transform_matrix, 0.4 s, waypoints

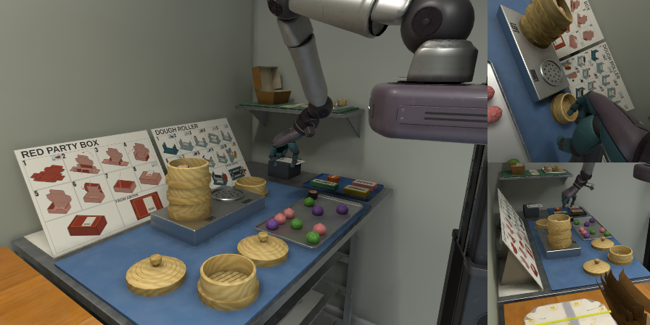R 426 -364 165, 4 -30 -95, 99 16 -1, 27, tips 15 17 124, 15 76 125, 6 43 74, -10 40 66, -21 39 59. Base. Camera 145 738 471, 35 -90 -26, -93 -36 1
matrix: -0.159 0.987 0.036 0.426 0.941 0.162 -0.295 -0.364 -0.297 -0.013 -0.955 0.165; gripper: 0.027; thumb: 0.015 0.017 0.124; index: 0.015 0.076 0.125; middle: 0.006 0.043 0.074; ring: -0.010 0.040 0.066; little: -0.021 0.039 0.059
base: 0.000 0.000 0.000

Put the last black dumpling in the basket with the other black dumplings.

matrix: 0.139 0.988 -0.073 0.346 0.935 -0.156 -0.318 -0.456 -0.325 -0.024 -0.945 0.100; gripper: 0.028; thumb: 0.015 0.018 0.124
